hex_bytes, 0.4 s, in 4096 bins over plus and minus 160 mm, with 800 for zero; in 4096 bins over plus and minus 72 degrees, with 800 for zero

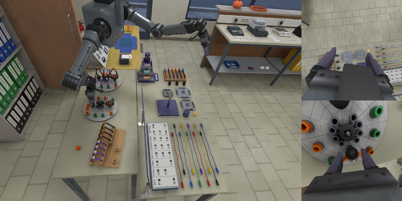R -414 1059 930, -6 98 -20, 8 -19 -98, 55. L 491 612 1147, 50 87 -6, -21 5 -98, 94. Base. Camera 1133, 6 73 68, 100 -8 0

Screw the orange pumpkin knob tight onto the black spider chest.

7C39E66D78218067F0695800800800800800800000800800800
